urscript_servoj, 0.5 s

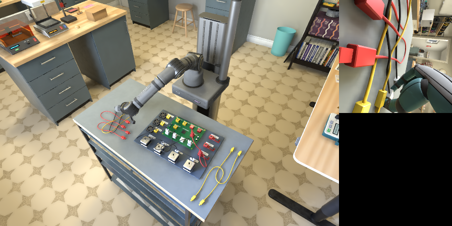R joints -14 61 -33 65 -30 69 50, 525 -198 871, -62 -40 -68, 54 -84 0, 10, tips 13 23 105, 13 54 106, 5 37 62. Torso joints 508. Base. Camera 1007 602 1758, -51 -45 -73, -62 78 -5
servoj([-0.2457, 1.0732, -0.5730, 1.1401, -0.5313, 1.1972, 0.8670])
rq_move(224)
set_thumb([0.013, 0.023, 0.105])
set_index([0.013, 0.054, 0.106])
set_middle([0.005, 0.037, 0.062])
set_torso([0.508])
set_base([0.000, 0.000, 0.0000])

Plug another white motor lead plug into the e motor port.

rq_move(255)
set_thumb([0.014, 0.036, 0.101])
set_index([0.015, 0.040, 0.101])
set_middle([0.005, 0.037, 0.060])
